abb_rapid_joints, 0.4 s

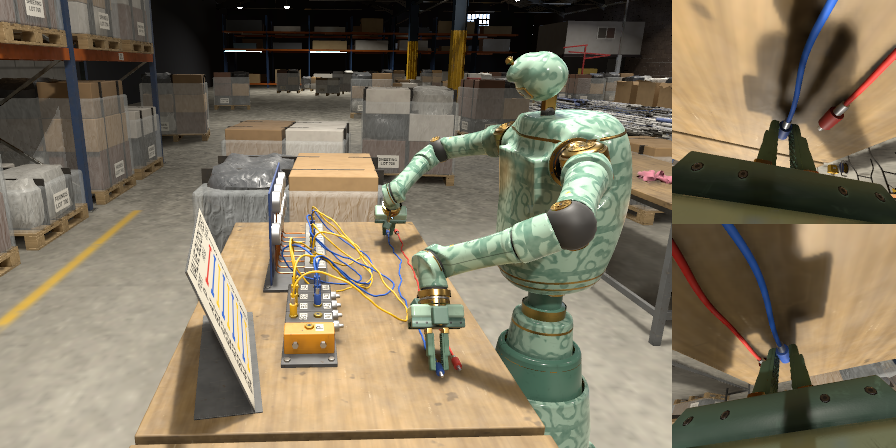R joints 76 59 -100 104 90 -115 3, 422 -428 25, -1 -56 -83, 100 -3 1, 15. L joints 76 63 -99 97 84 -104 -12, 437 489 25, 0 54 -84, -100 -2 -2, 15. Torso joints 359. Base. Camera 688 1447 610, -4 -96 -28, -100 4 1
T_ROB_R: MoveAbsJ [76.0,58.6,-99.9,103.6,89.6,-114.8,3.3], vmax, fine, tool0;
T_ROB_R: g_MoveTo 15.1;
T_ROB_L: MoveAbsJ [76.1,63.4,-98.9,96.7,83.8,-104.4,-11.8], vmax, fine, tool0;
T_ROB_L: g_MoveTo 15.1;
Set_torso [358.9];
Set_base [0.0,0.0,0.0];

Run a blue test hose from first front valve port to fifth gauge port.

T_ROB_R: MoveAbsJ [83.9,65.0,-93.8,112.6,101.1,-116.0,9.9], vmax, fine, tool0;
T_ROB_R: g_MoveTo 0.0;
T_ROB_L: MoveAbsJ [83.0,70.9,-92.6,105.5,95.3,-106.6,-6.3], vmax, fine, tool0;
T_ROB_L: g_MoveTo 0.2;
Set_base [-0.1,0.0,0.0];
